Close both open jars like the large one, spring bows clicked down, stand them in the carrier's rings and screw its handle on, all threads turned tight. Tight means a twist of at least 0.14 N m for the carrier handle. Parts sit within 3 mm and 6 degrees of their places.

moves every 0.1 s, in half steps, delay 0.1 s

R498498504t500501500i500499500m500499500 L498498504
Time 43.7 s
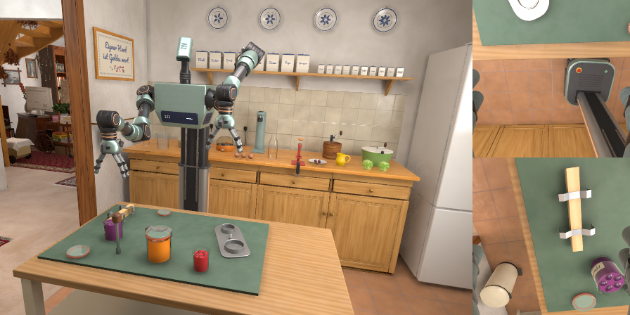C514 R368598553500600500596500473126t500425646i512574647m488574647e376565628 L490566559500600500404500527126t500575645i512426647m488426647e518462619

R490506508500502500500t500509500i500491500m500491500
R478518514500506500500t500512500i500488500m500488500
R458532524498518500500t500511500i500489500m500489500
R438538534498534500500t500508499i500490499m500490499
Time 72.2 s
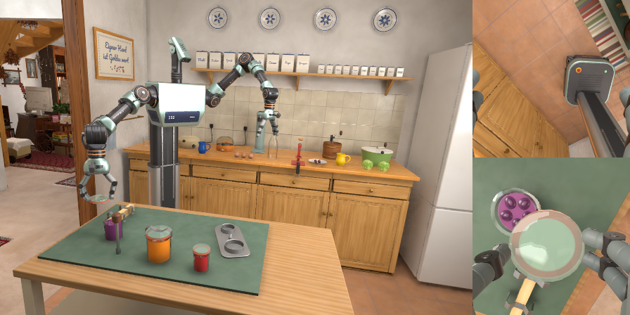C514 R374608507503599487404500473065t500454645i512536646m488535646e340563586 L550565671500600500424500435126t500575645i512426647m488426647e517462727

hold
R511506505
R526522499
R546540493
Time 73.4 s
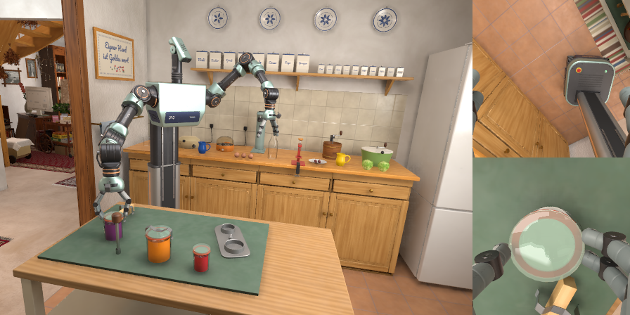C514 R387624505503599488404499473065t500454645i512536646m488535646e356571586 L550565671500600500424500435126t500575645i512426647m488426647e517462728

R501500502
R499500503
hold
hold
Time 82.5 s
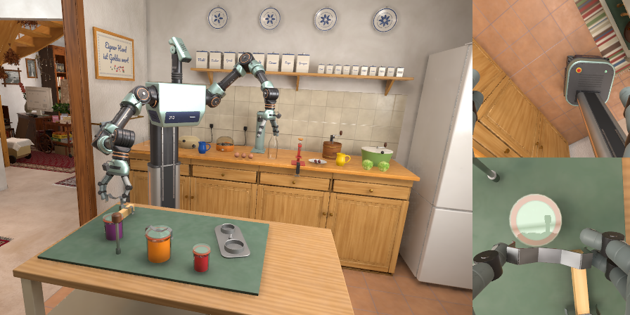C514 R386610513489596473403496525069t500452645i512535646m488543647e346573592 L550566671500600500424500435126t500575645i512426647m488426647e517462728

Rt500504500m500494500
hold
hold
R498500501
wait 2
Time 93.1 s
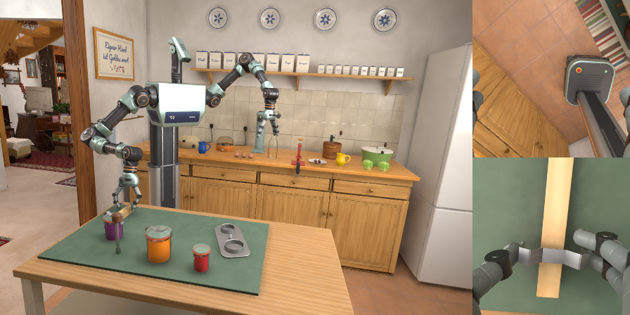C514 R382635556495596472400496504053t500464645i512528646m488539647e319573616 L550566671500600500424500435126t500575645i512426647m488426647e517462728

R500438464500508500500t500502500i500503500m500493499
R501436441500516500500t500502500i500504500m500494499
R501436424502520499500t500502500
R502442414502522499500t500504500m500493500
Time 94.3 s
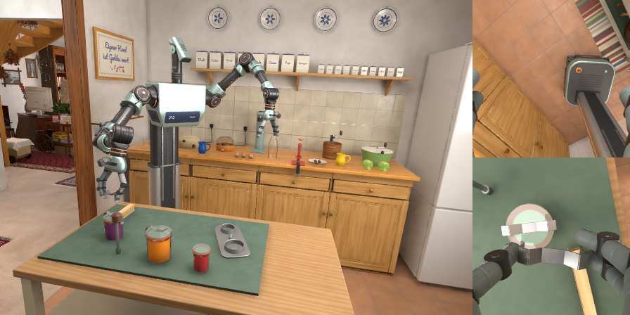C514 R384606511486596476408496539054t500463645i512530646m488538647e348571589 L551566671500600500424500435126t500575645i512426647m488426647e517462728

R498492489498500501500t500503500
Rt500504499m500493499
R497498502498500501500t500505499i500499499
hold
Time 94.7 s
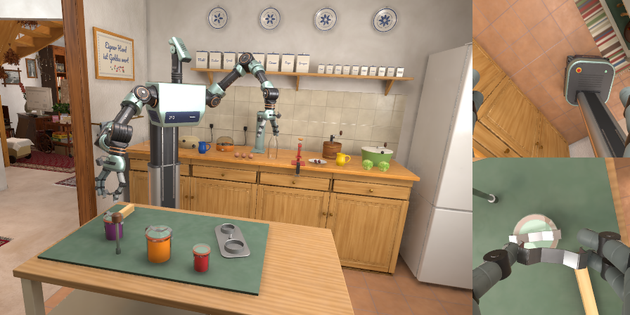C514 R384604508485596476408496539056t500462646i512532647m488538647e351570587 L550566671500600500424500435126t500575645i512426647m488426647e517462728

hold
B502500501
B509502503
Rm500493499 B520505506
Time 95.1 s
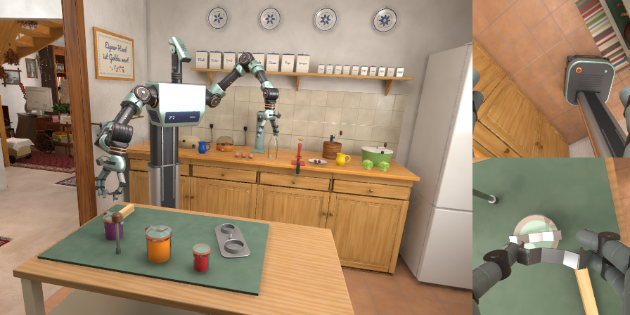C514 R384604508485596475408496539055t500463645i512531646m488538647e352570587 L551565671500600500424500435126t500575645i512426647m488426647e517462728

B531508509
R510504493 B541510512
B548512515
B555514517
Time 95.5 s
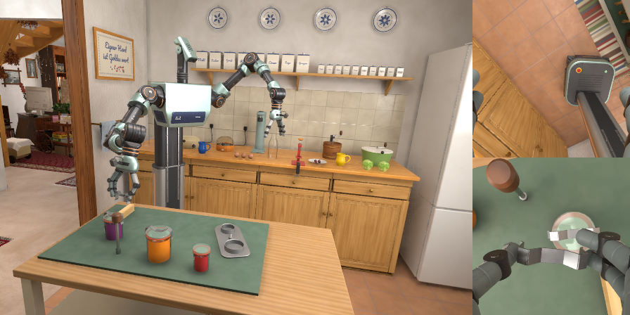C514 R406603500486596474407496535055t500463645i512531646m488538647e372571575 L566565669500600499426499432126t500575645i512426647m488426647e530461720

B558515518
B559516519
B560518519
B558518519
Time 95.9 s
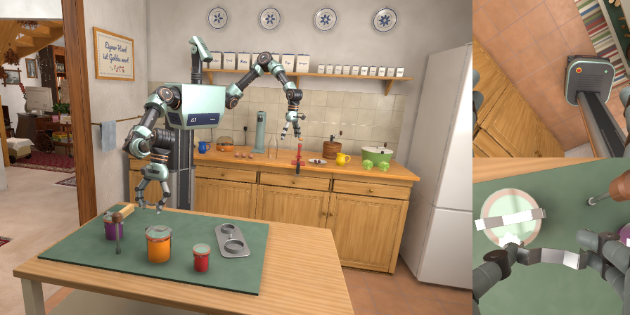C514 R437604483488596474405496530055t500463645i512531646m488538647e400570559 L588565661500600500430500428126t500575645i512426647m488426647e550460711

B554517518
B548515516
B542512513
B533509511
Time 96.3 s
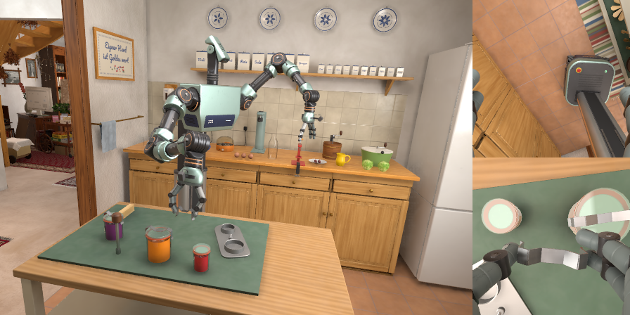C514 R467604474488596473404495526055t500463645i512531646m488538647e424570547 L609566659499600500434499425126t500575645i512426647m488426647e567460706

B524506508
B513504504
hold
hold
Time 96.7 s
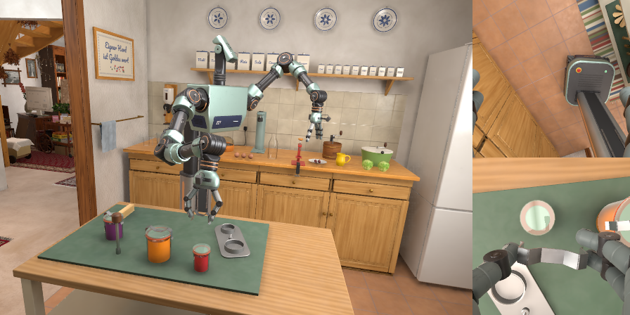C514 R476604471489596473403496524055t500463645i512531646m488538647e432570543 L615565658500600500435500424126t500575645i512426647m488426647e573460705

hold
hold
hold
hold
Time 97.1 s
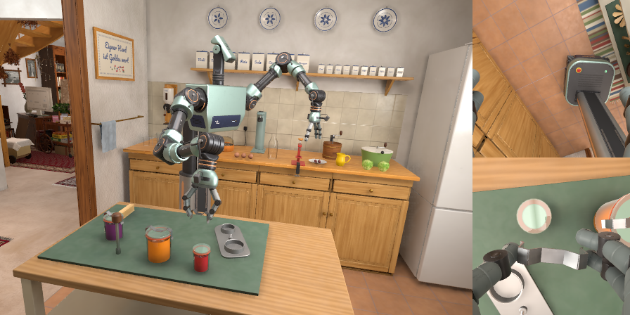C514 R475604471489596473403496524055t500463645i512531646m488538647e432570544 L614565658500600500435500424126t500575645i512426647m488426647e573461705

hold
hold
hold
hold
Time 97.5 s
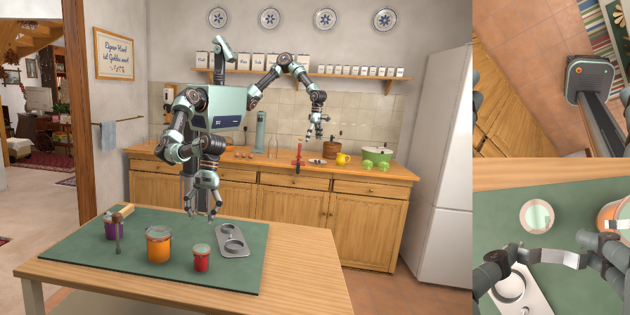C514 R475604471489596473403496524055t500463645i512531646m488538647e432570543 L615565658500600500435500424126t500575645i512426647m488426647e573461705

R501514488
R506528480
R509544467
R511558457
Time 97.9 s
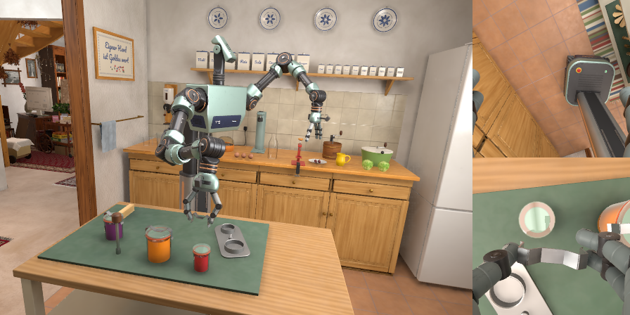C514 R476608468489596473403496524055t500463645i512531646m488538647e436571543 L615565658500600500435500424126t500575645i512426647m488426647e573461705

R510562455
R510564460
R505558473500500500500
R503550488
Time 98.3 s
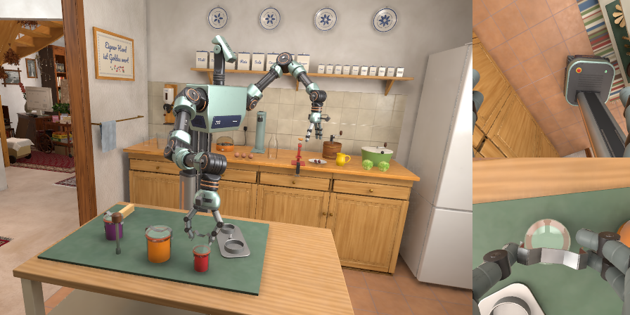C514 R477621461489596474403496524055t500463645i512531646m488538647e444570543 L615565658500600500435500424126t500575645i512426647m488426647e573461705

R501538493
R500528496
R500518496
R500514496
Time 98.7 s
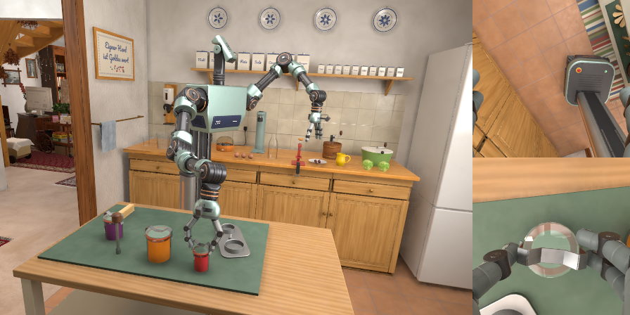C514 R478626461489596473403496524055t500462645i512531646m488538647e445571543 L615565658500600500435500424126t500575645i512426647m488426647e573461705

R500510496t500506500m500492499
hold
hold
Rm500493499
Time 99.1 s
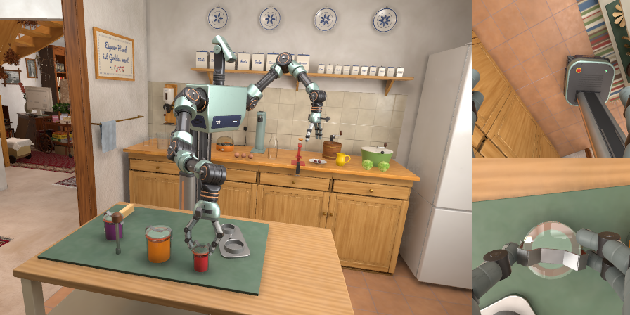C514 R478627461489596473403496524055t500462646i512531646m488538647e445571544 L615565658500600500435500424126t500575645i512426647m488426647e573461705

hold
Rt500505499
R501504493t500504499i500501500m500494499
R502508490
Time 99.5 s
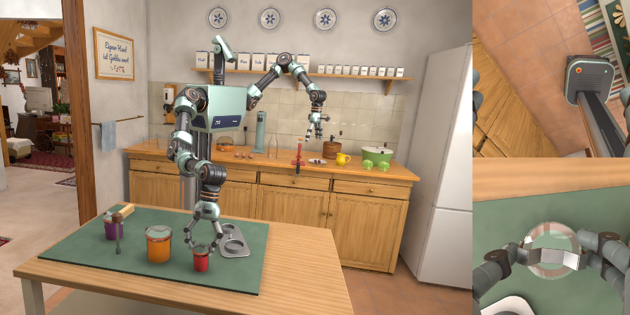C514 R477627461489596473403496524055t500462646i512531646m488538647e445571544 L615565658500600500435500424126t500575645i512426647m488426647e573461705

hold
Rt500506499i500499500m500492499
R502504495t500507499i500498500m500491499
hold
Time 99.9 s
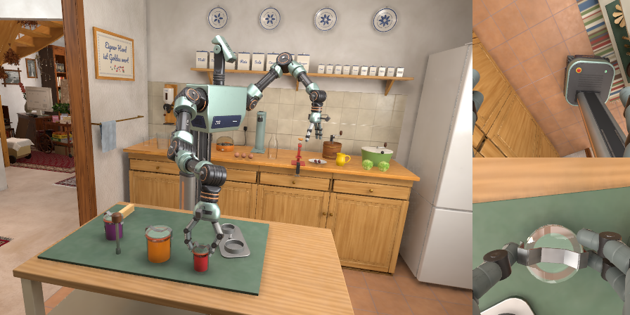C514 R478627460489596473403496524055t500463645i512531646m488538647e446571543 L615565658500600500435500424126t500575645i512426647m488426647e573461705

Rt500506499i500499500m500493499
Rt500502500m500497500
R502502495t500499500i500501500m500501500
Rt500498500i500503500m500502500
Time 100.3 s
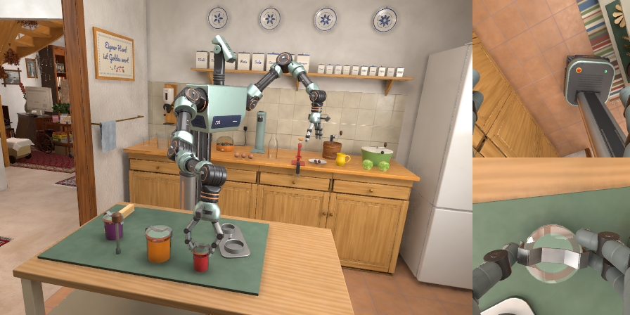C514 R478627460489596473403496524055t500462645i512530646m488539647e446571543 L615565658500600500435500424126t500575645i512426647m488426647e573461705

Rt500497500i500505500m500503500
R500500496501498502500t500496500i500506500m500504500
R500494496501494502500t500495500i500509500m500505500
R501486493501494502500i500508501m500502500
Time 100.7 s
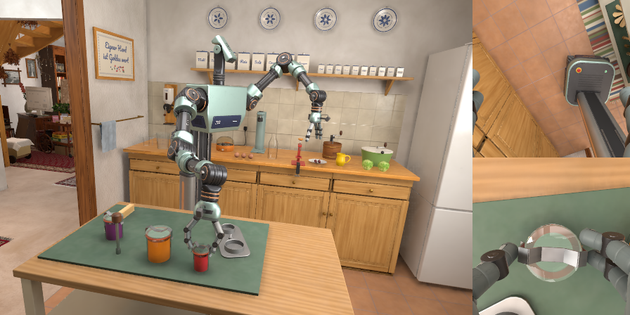C514 R478626460489596473403495522064t500458645i512536646m488543647e446571543 L615565658500600500435500424126t500575645i512426647m488426647e573461705

R499482494m500499500
R502480495m500499500
R500488496m500499500
R502494495i500501500
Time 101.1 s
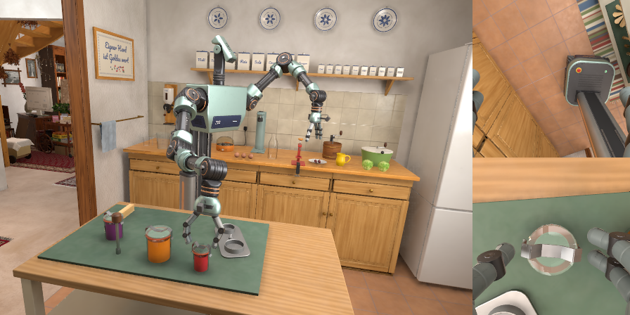C514 R478622460489596473402494521069t500456645i512542647m488543647e445570543 L615565658500600500435500424126t500575645i512426647m488426647e573461705

hold
hold
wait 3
R502506495
hold
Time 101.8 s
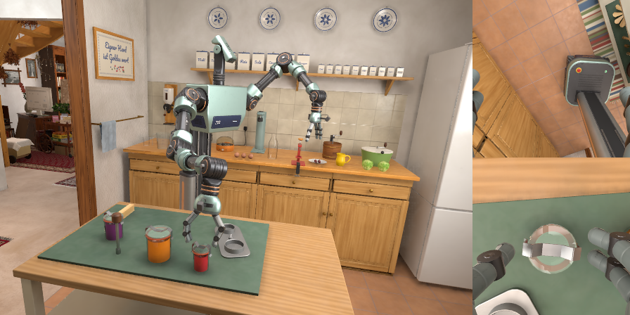C514 R478621460489596473402494521069t500456645i512542647m488543647e445570543 L615565658500600500435500424126t500575645i512426647m488426647e573461705

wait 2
Rt500507500i500493500m500493500
Rt500505500i500497500m500496500
Rt500510499i500493499m500493499
Rt500504500i500496500m500496500
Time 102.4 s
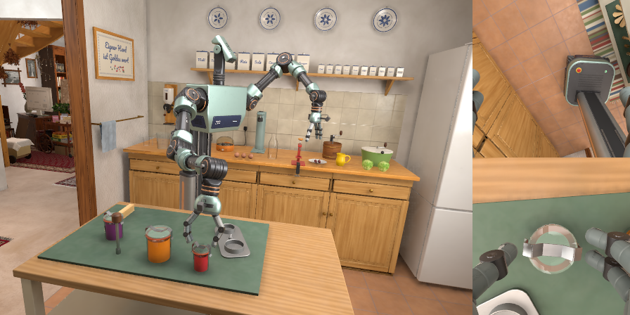C514 R478621460489596473402494521061t500461645i512539647m488539647e445570543 L615565658500600500435500424126t500575645i512426647m488426647e573461705

Rt500505500i500495500m500495500
Rt500504500i500495500m500495500
Rt500502500i500499500m500499500
Rt500512498i500491499m500491499
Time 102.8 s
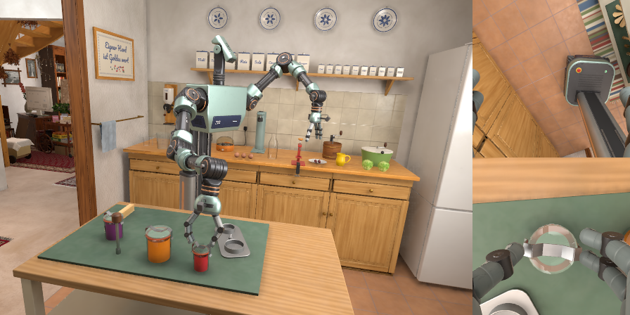C514 R478621460489596473402494521049t500467645i512533646m488533646e445570543 L615565658500600500435500424126t500575645i512426647m488426647e573461705

Rt500501500i500499500m500499500
Rt500509498i500492499m500492499
R500506496t500495501i500502500m500501500
R500510496m500501501
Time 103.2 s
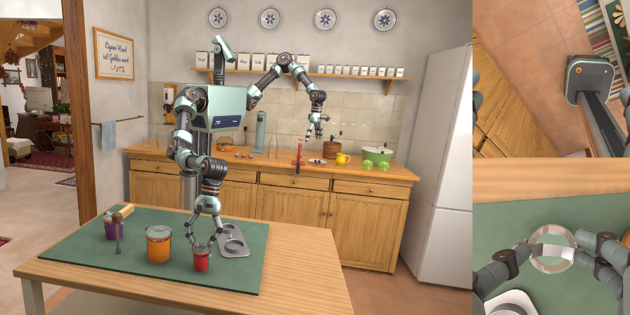C514 R478621460489596473402494521040t500472644i512529646m488530646e445570543 L615565658500600500435500424126t500575645i512426647m488426647e573461705

R502514495i500503501m500503501
R502518495
R502520495
R502524495
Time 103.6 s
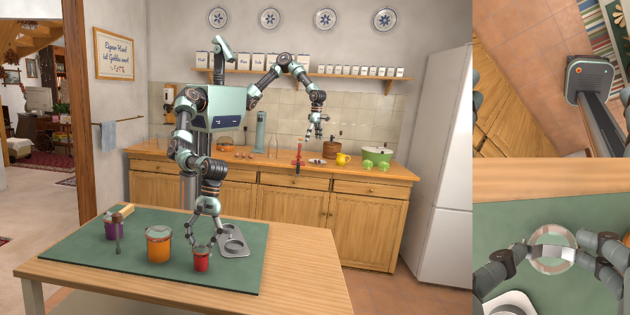C514 R478622460489596473402494521046t500468645i512531647m488531646e446570543 L614565658500600500435500424126t500575645i512426647m488426647e573461705

R501522493
R501526493
R502528495
R500532496t500499501m500497501
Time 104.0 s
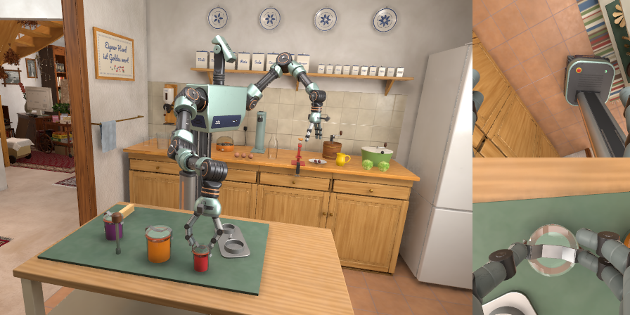C514 R478623460489596473402494521047t500469645i512531647m488533646e446570543 L614565659500600500435500424126t500575645i512426647m488426647e573460704

R499536494m500496501
R499538494m500495501
hold
Rt500498501m500494501
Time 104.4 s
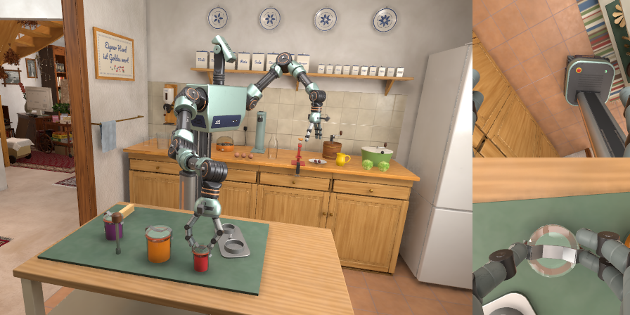C514 R478624460489595472402495521047t500469645i512531647m488534646e447570543 L614565659500600499435500424126t500575645i512426647m488426647e573460704

Rm500493501
hold
R500538496t500498502m500492501
R500532496t500489502i500508500m500500502
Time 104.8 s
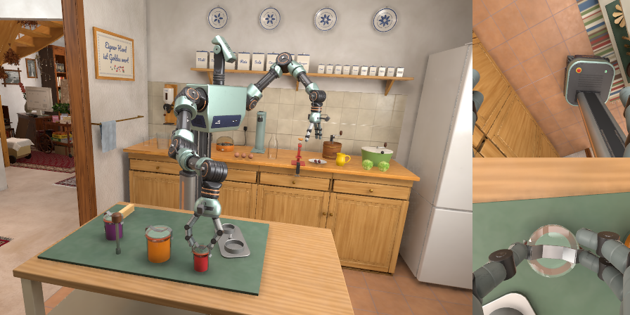C514 R478624460489595472402494521047t500468645i512531647m488534646e447570543 L614565659500600500435500424126t500575645i512426647m488426647e573460704

R500522496t500480501i500514500m500509502
R500512496502496499500t500478500m500511502
R500502496495486498500t500488499m500513502
R497498499488474497500t500500499m500510501
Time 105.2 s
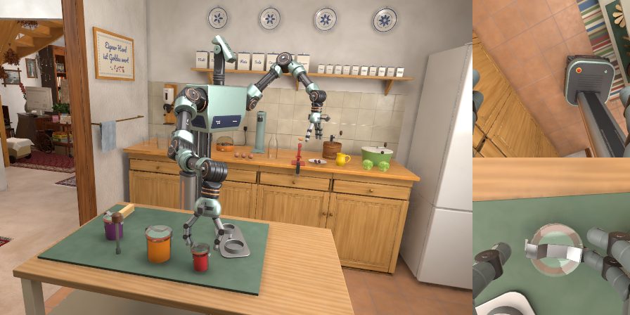C514 R478624460490595472402494517078t500449646i512544647m488543648e444571543 L615565658500600500435500424126t500575645i512426647m488426647e573460704

R496498502480462496500t500505500
R495498504477452493500t500505500m500500499
R495502504474446492500m500498499
R496504502476444492500m500497499
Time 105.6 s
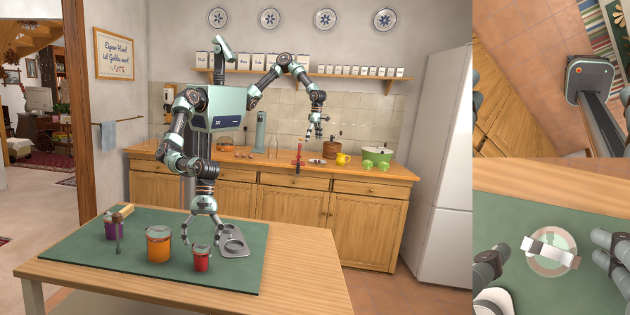C514 R477622461505589455401498485075t500453646i512545647m488547648e427575549 L614565658500600500435500424126t500575645i512426647m488426647e573461705

R497506499477448489500
R497506499481454489500
R497504499486464489500
R499500498492476493500
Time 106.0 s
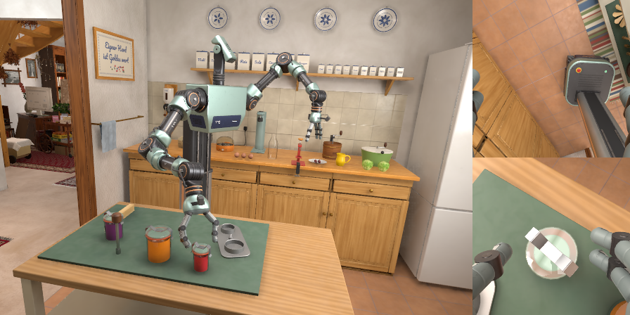C514 R477623462527581449412500453074t500454646i512545647m488545647e411571551 L614565658500600500435500424126t500575645i512426647m488426647e573461705

hold
R500504496499498498500
hold
hold
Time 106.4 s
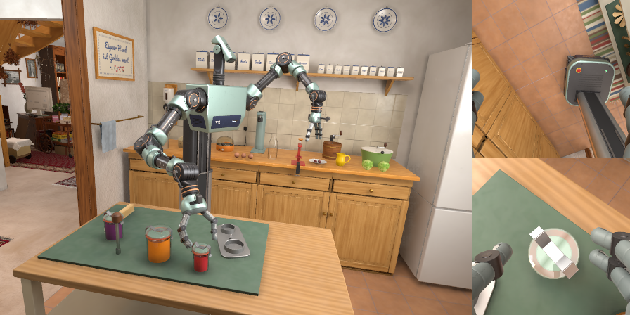C514 R477622462531580449414501449074t500454646i512545647m488545647e409570552 L615565658500600500435500424126t500575645i512426647m488426647e573461705

R499516494
R499530494
R499544494498500501500
R499550494
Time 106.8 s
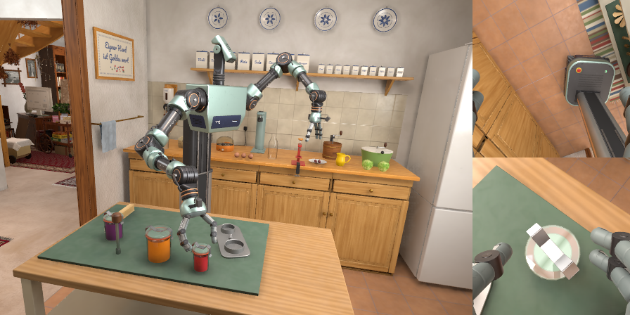C514 R477627462531580448414501449074t500454646i512545647m488545647e411573553 L614565658500600500435500424126t500575645i512426647m488426647e573461705

R500548496
R500542496
R500528496
R500522496
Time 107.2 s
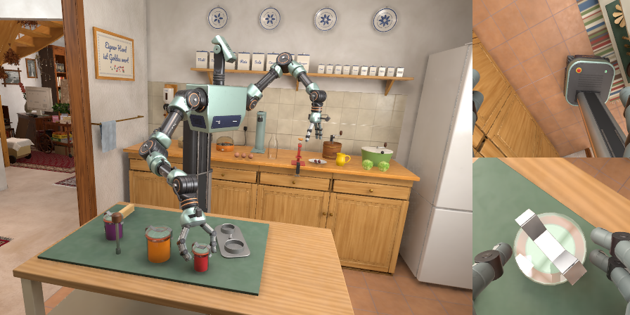C514 R477635462531580448414500449074t500454646i512545647m488545647e414576555 L615565658500600500435500424126t500575645i512426647m488426647e573461705

R500516496
hold
R500508496
R500506496
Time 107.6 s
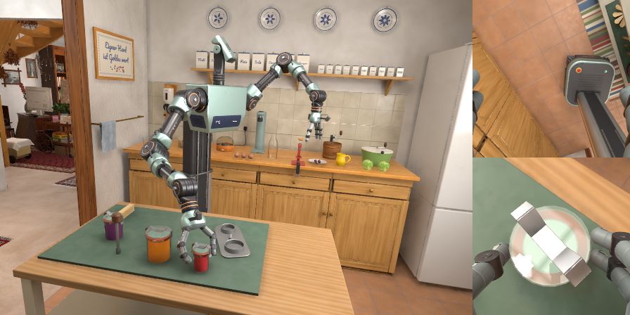C514 R477636462531580448414500449074t500454646i512545647m488545647e415577555 L614565658500600500435500424126t500575645i512426647m488426647e573461705

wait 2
Rt500503500i500496500m500496500
Rt500504500i500495500
Rm500496500
Rt500504500i500495500m500495500
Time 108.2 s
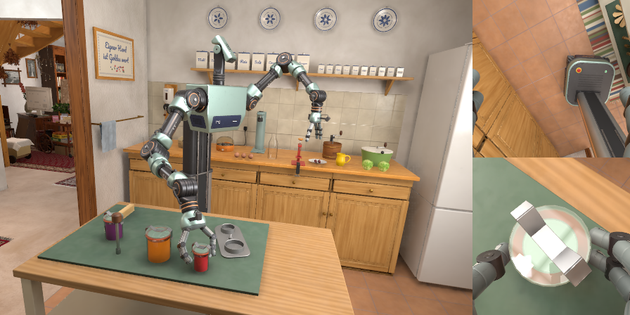C514 R477636462531580448414500449067t500457646i512541647m488542647e415577555 L615565658500600500435500424126t500575645i512426647m488426647e573461705

Rt500504500i500495500m500495500
Rt500505500i500495500m500495500
Rt500505500i500495500m500495500
Rt500505500i500495500m500495500
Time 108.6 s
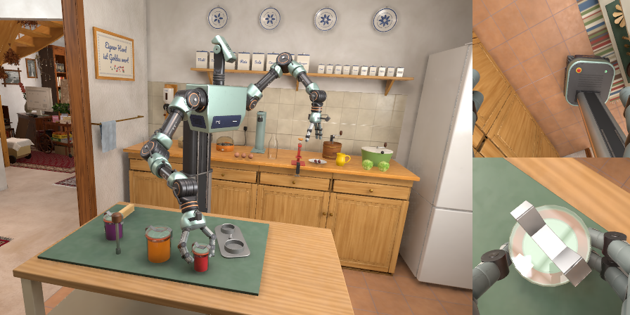C514 R477636462531580448414500449057t500462646i512536647m488536647e415577555 L615565658500600500435500424126t500575645i512426647m488426647e573461705

Rt500505500i500495500m500495500
Rt500505500i500495500m500495500
Rt500505500i500495500m500494500
Rt500501500i500498500m500494500
Rt500504499i500497499m500497499
